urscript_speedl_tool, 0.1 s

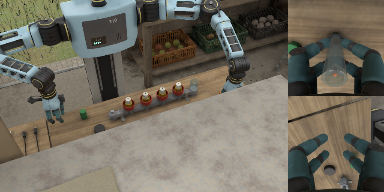R -404 893 783, 0 100 0, -11 0 99, 28, tips 19 -22 131, 19 22 131, -19 22 131, -19 -22 131. L 377 953 910, 0 100 0, -92 0 -40, 15, tips 18 15 129, 19 -16 130, -19 -6 127, -19 4 126. Base. Camera 1783, -2 70 71, 100 3 0

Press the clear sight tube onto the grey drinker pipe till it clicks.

speedl(in_tool([0.000, 0.000, 0.000, 0.00, 0.00, 0.00]), a=5) # right
rq_move(191) # right
set_thumb([0.000, 0.000, 0.000]) # right
set_index([0.000, 0.000, 0.000]) # right
set_middle([0.000, 0.000, 0.000]) # right
set_ring([0.000, 0.000, 0.000]) # right
speedl(in_tool([-0.067, 0.184, -0.110, 0.00, 0.00, -0.14]), a=5) # left
rq_move(255) # left
set_thumb([0.000, 0.000, 0.000]) # left
set_index([0.000, 0.000, 0.000]) # left
set_middle([0.000, 0.000, 0.000]) # left
set_ring([0.000, 0.000, 0.000]) # left
set_base([0.000, 0.000, 0.00])
